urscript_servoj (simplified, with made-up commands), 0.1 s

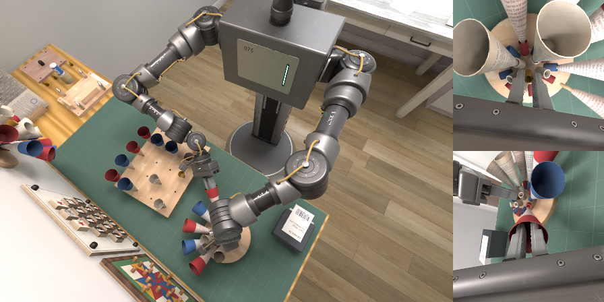R joints 77 29 -104 114 -10 -42 -41, 561 5 114, 60 62 -50, 23 -74 -63, 10. L joints 93 4 -110 49 -71 14 101, 674 123 82, 8 -5 -100, -60 -80 0, 14. Torso joints 714. Base. Camera 665 190 925, -32 -25 -91, -49 87 -7
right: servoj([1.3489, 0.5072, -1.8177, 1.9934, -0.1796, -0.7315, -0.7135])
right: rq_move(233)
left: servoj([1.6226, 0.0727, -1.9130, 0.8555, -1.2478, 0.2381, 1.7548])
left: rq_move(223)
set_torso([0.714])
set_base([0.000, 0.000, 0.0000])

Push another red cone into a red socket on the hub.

right: servoj([1.3401, 0.5009, -1.8184, 1.9898, -0.1719, -0.7446, -0.7175])
right: rq_move(230)
left: servoj([1.6215, 0.0706, -1.9148, 0.8531, -1.2465, 0.2371, 1.7543])
left: rq_move(234)
set_base([0.000, 0.000, -0.0002])
